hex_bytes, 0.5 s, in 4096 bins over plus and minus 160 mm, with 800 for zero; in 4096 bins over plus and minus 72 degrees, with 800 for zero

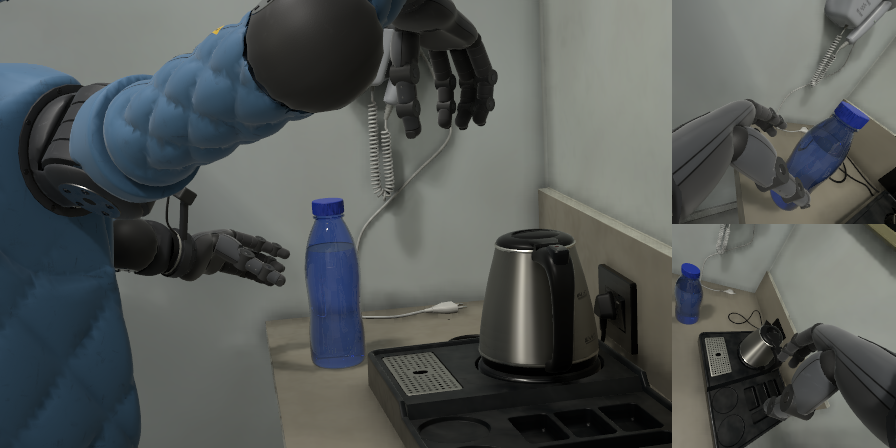R 93 109 1122, 0 100 0, 63 0 78, 57, tips 17 10 124, 27 83 125, 6 84 125, -16 84 121. L -107 337 1481, 89 45 3, 2 3 -100, 90, tips 17 6 124, 28 -100 125, 6 -100 125, -17 -100 121. Camera 483, -1 19 98, 100 7 0

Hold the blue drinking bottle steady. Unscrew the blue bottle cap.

8008008008008008006788008008008008008008008008008008008007787F08478208657C9114800800800800800800800800800800800800
